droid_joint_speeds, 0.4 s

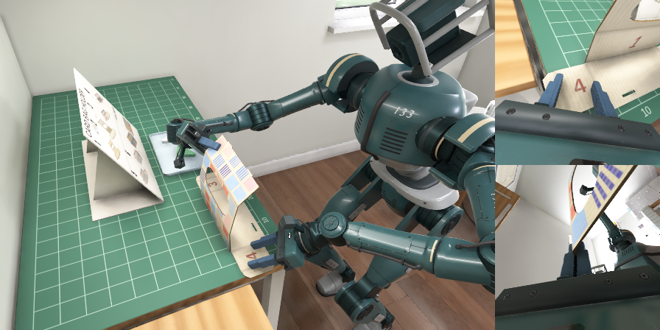R joints 56 27 -34 53 -32 97 45, 535 -145 173, -26 94 24, -61 3 -79, 2. L joints 90 48 -112 113 -156 33 73, 544 101 18, 70 -46 -55, -55 -84 0, 49. Torso joints 266. Base. Camera 818 569 698, -37 -71 -60, -89 45 3

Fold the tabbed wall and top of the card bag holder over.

[-0.13, 0.11, 0.08, 0.34, -0.36, 0.09, -1.08, 1.00, 0.00, 0.00, 0.00, 0.00, 0.00, 0.00, 0.00, 0.56, 0.000, 0.000, 0.000, 0.000]
